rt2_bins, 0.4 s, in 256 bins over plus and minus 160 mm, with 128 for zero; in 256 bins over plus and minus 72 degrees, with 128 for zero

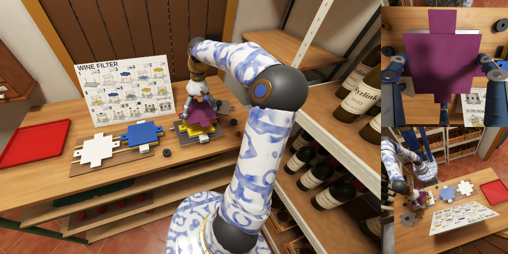R 516 -42 134, -3 0 -100, 47 88 -1, 142, tips 0 -83 145, 67 36 148, -69 39 147. Base. Camera 16 129 593, 65 -18 -74, -27 -96 0

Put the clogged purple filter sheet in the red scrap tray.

0 131 163 162 128 128 139 24 128 128 128 128 128 128 128 128 128 128 128 128
